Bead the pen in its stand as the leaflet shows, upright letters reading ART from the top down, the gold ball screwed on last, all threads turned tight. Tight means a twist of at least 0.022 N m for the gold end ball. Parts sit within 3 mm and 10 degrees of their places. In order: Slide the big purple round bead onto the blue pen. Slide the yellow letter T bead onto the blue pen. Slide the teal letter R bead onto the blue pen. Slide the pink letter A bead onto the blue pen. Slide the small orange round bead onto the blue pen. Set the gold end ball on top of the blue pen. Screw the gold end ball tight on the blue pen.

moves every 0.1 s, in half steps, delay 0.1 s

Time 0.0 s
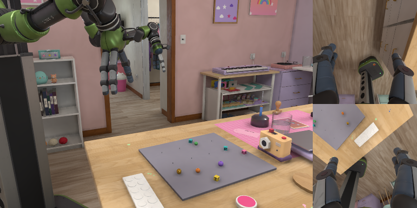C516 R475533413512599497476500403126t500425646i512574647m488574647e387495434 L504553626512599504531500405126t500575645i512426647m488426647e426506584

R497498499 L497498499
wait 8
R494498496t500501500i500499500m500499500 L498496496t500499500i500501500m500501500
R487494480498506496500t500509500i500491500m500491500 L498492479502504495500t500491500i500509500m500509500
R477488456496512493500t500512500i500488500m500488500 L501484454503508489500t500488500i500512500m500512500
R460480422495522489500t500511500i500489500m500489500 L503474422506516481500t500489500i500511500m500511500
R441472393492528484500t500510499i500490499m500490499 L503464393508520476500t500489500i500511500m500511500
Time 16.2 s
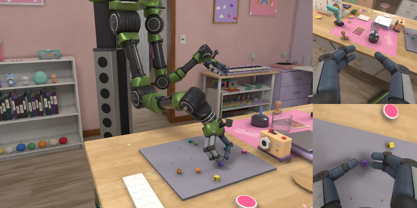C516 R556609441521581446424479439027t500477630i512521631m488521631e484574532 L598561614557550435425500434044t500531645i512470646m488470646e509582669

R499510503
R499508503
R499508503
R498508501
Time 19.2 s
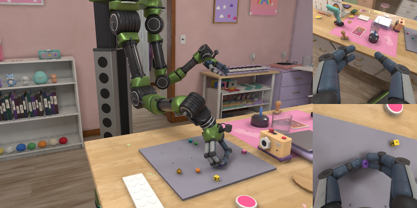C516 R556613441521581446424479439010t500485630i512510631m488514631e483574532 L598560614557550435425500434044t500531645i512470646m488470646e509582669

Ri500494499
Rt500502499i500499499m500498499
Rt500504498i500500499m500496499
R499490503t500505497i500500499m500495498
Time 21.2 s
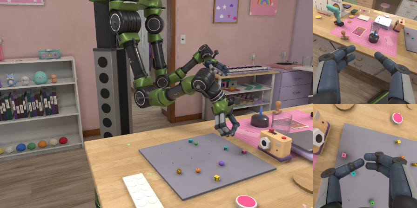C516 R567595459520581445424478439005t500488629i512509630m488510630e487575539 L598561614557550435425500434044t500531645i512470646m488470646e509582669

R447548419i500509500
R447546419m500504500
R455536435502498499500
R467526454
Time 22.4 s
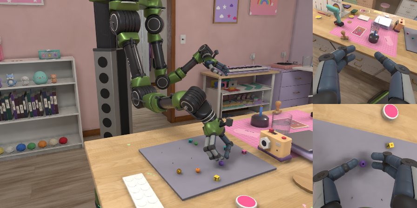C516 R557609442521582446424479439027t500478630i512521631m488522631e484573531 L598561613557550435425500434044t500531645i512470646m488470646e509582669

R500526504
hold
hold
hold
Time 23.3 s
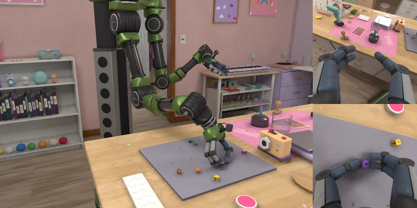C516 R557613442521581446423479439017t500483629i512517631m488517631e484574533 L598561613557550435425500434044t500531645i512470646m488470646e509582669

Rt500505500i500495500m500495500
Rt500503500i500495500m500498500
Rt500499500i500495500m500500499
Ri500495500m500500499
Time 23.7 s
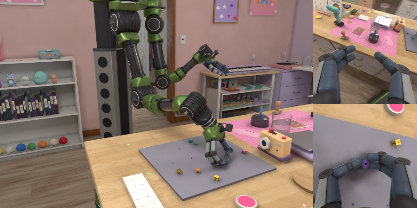C516 R557613442521581446423479439009t500486630i512511631m488514631e484574533 L598560614557550435425500434044t500531645i512470646m488470646e509582669

Ri500495500
Rt500501499i500500499
Rt500504498i500500499m500498499
Rt500505498i500500499m500497499
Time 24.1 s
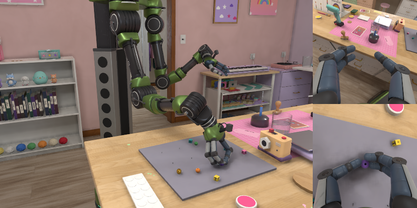C516 R557613442521581446423479439009t500485630i512507630m488515631e484574533 L598561613557550435425500434044t500531645i512470646m488470646e509582669

Rt500503499m500498499
Rt500501500m500497499
hold
hold
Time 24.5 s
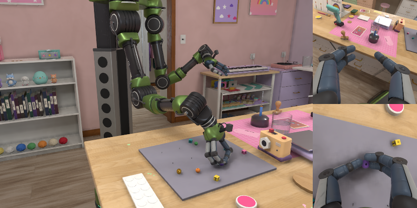C516 R557613442521581446423479439007t500487629i512507630m488515631e484574533 L598561613557550435425500434044t500531645i512470646m488470646e509582669

Rt500502499
R498494501
R499476503m500497499
R501454506
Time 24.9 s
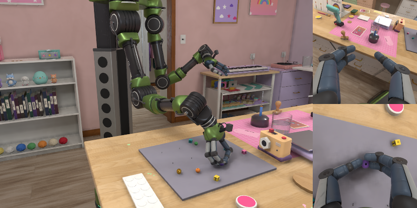C516 R557613442521581446423479439007t500487629i512507630m488515631e484574533 L598561613557550435425500434044t500531645i512470646m488470646e509582669

R514430527
R531414552i500499500m500496498
R551416586499500503500
R566426610t500503499
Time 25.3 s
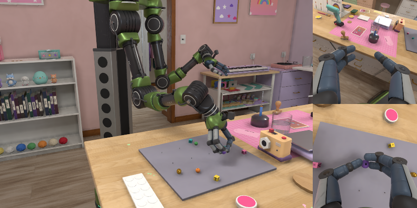C516 R560601447521581446423479439007t500487629i512507630m488514631e485574533 L598560613557550435425500434044t500531645i512470646m488470646e509582669

R576436625
R578440631501500502500i500499499m500496498
R579442632m500495498
R580442634499498503500t500503498
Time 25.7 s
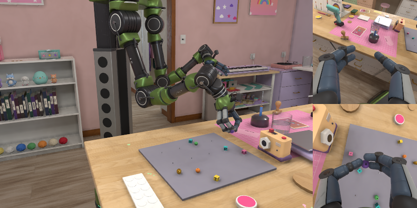C516 R573591468520581445424478439006t500487629i512506629m488514631e489575540 L598561614557550435425500434044t500531645i512470646m488470646e509582669

R579442632
R579442632
R579442632501500502500i500499500
R580444634
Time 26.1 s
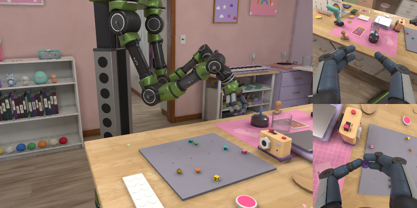C516 R587581490519581445424476439005t500488629i512505629m488514631e496574546 L598561614557550435425500434044t500531645i512470646m488470646e509582669

R580448634t500503499
R581452636499500503500
R581458636
R580464639t500504498m500494497
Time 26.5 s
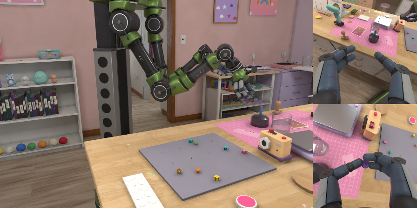C516 R601573512518582445425475439005t500488629i512505629m488514631e506570552 L598561614557550435425500434044t500531645i512470646m488470646e509582669

R583474639
R582480638500498500500
R575488628
R566494615
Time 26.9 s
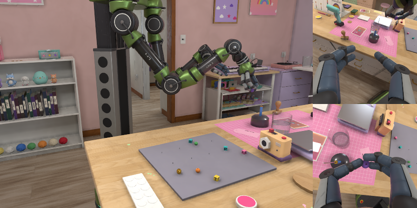C516 R615568536517581444425474439004t500488629i512505629m488514631e517564560 L598561614557550435425500434044t500531645i512470646m488470646e509582669

R549498587
R534498561500500500500
R519498533
hold
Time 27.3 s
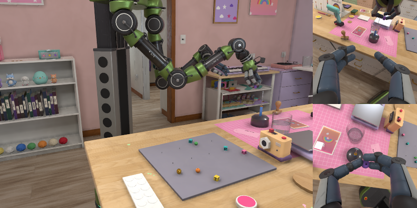C516 R624568550516581444425474439004t500488629i512505629m488514631e524559568 L598561614557550435425500434044t500531645i512470646m488470646e509582669

hold
R498498501
hold
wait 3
R496498497
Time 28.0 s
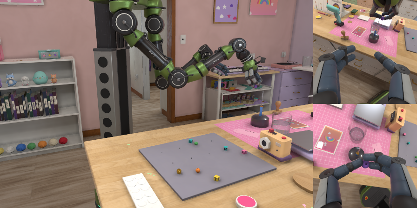C516 R625568551517581444425474439004t500488629i512505629m488514631e525558569 L598561614557550435425500434044t500531645i512470646m488470646e509582669

hold
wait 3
R500500496
R505500493
R509500491
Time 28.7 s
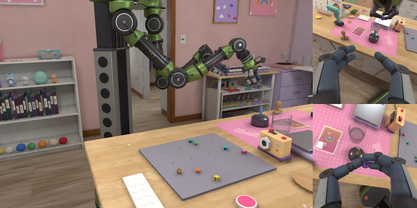C516 R625568551517581444425474439004t500488629i512505629m488514631e525558568 L598561614557550435425500434044t500531645i512470646m488470646e509582669

R509500491
R508500489
R508500489
R508498489
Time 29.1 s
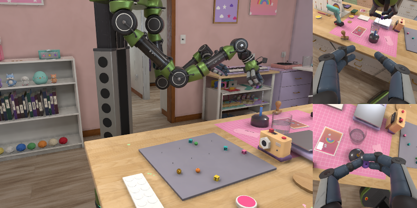C516 R626568550517581444425474439004t500488629i512505629m488514631e526557568 L598561614557550435425500434044t500531645i512470646m488470646e509582669

R508498489
R509500491
R509500491
R509500491
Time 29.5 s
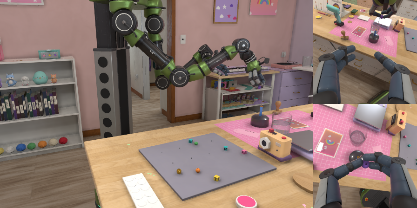C516 R628569548517581444425474439004t500488629i512505629m488514631e527556567 L598561614557550435425500434044t500531645i512470646m488470646e509582669

R509500491
R509500491t500503499m500493497
R508500489
R508500489
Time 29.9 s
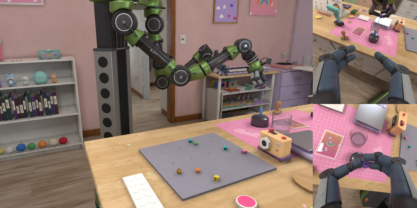C516 R630569546517581444425474439004t500488629i512505629m488514631e529554566 L598561614557550435425500434044t500531645i512470646m488470646e509582669

R509502491
R505504493
R504508494
R501510497
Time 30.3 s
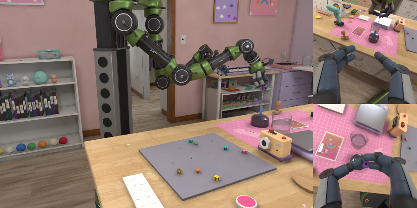C516 R632569545517581444425474439005t500487630i512505629m488514631e530553566 L598561614557550435425500434044t500531645i512470646m488470646e509582669

R499512498
R498512501
R498514501
R497514499
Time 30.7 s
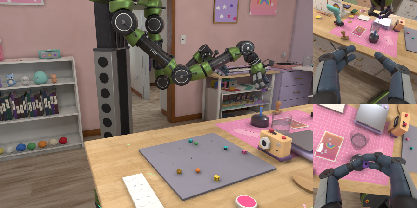C516 R632572544517581444425474439005t500487630i512505629m488514631e529554565 L598561614557550435425500434044t500531645i512470646m488470646e509582669

R497512499
R497512499
R497512499
R497514499
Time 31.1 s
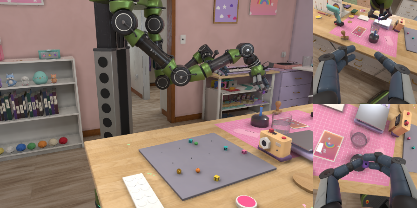C516 R632574544517581444425474439005t500487630i512505629m488514631e529554565 L598561614557550435425500434044t500531645i512470646m488470646e509582669

R497514499
R497514499
R497512499
R497512499
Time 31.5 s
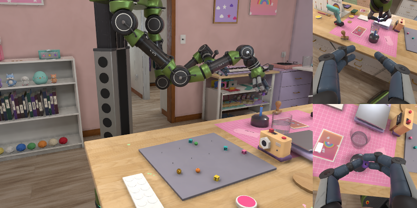C516 R632577544517581444425474439005t500487630i512505629m488514631e528555565 L598561614557550435425500434044t500531645i512470646m488470646e509582669

R498512501
R498514501
R498512501
R497512499
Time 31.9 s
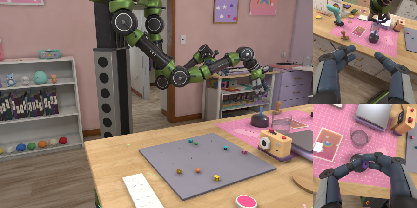C516 R632579545517581444425474439005t500487630i512505629m488514631e527556565 L598561614557550435425500434044t500531645i512470646m488470646e509582669

R497512499
R497514499
R497514499
R497514499
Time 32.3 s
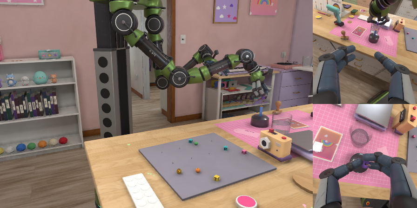C516 R632581545517581444425474439005t500487630i512505629m488514631e527556565 L598561614557550435425500434044t500531645i512470646m488470646e509582669

R497512499
R497512499
R497512499
R497514499
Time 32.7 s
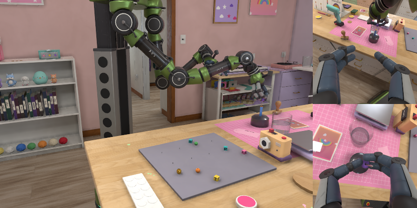C516 R632584544517581444425474439005t500487630i512505629m488514631e526557565 L598561614557550435425500434044t500531645i512470646m488470646e509582669

R498514501
R498514501
R498512501
R497512499
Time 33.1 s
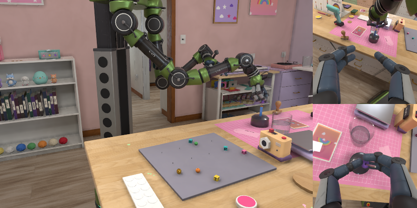C516 R632587545517581444425474439005t500487630i512505629m488514631e526557565 L598561614557550435425500434044t500531645i512470646m488470646e509582669

R497512499
R497512499
R497512499
hold
